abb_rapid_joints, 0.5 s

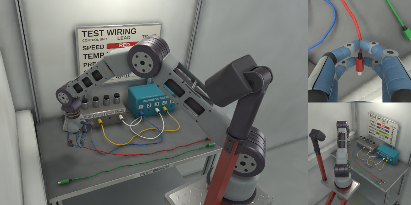R joints -37 51 82 0 50 -93, 720 382 93, -5 -4 -100, -64 76 0, 0, tips 19 -4 146, 18 6 147, -18 13 145, -18 -13 145. Torso joints 535. Base. Camera -124 626 905, 67 -49 -56, -53 -84 10
MoveAbsJ [-36.7,50.9,82.3,-0.2,50.4,-93.3], vmax, fine, tool0;
g_MoveTo 0.0;
Set_thumb [18.6,-4.1,146.4];
Set_index [18.4,6.4,146.6];
Set_middle [-18.4,13.1,144.8];
Set_ring [-18.4,-13.1,145.4];
Set_torso [535.1];
Set_base [0.0,0.0,0.0];

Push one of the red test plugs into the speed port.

MoveAbsJ [-29.7,56.4,71.8,2.3,55.3,-63.6], vmax, fine, tool0;
g_MoveTo 0.1;
Set_thumb [18.5,27.0,123.4];
Set_index [18.4,-36.8,110.9];
Set_middle [-18.4,-27.0,117.8];
Set_ring [-18.4,27.8,116.1];
Set_base [0.0,-0.1,0.0];
